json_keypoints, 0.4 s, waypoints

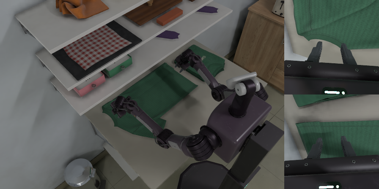R 698 -331 90, 35 0 -94, -94 1 -35, 45. L 707 279 86, 35 3 -94, -94 2 -35, 45. Base. Camera -171 713 1495, 49 -37 -79, -66 -74 -6
{"right": {"points": [656.6, -330.3, 202.5, 728.7, -331.3, 101.2, 667.8, -330.3, 78.7]}, "left": {"points": [664.9, 275.8, 198.9, 676.3, 279.4, 75.1, 737.3, 278.3, 97.8]}, "base": [0.0, 0.0, 0.000]}

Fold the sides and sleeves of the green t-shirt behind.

{"right": {"points": [658.8, -330.1, 201.3, 730.7, -331.2, 99.9, 669.8, -330.2, 77.5]}, "left": {"points": [667.1, 275.8, 197.6, 678.1, 279.3, 73.8, 739.2, 278.2, 96.3]}, "base": [-67.3, -0.1, 0.002]}
